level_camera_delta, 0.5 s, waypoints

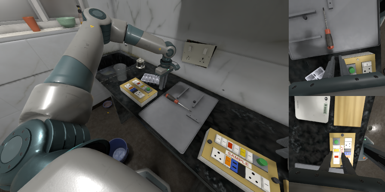R 467 352 104, -5 100 5, -72 0 -69, 37. L 127 449 540, 1 100 1, -74 1 -68, 17. Base. Camera 1387, 0 71 71, 100 0 0

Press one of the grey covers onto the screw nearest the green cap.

R499500500500500500500 L408513453499496500483
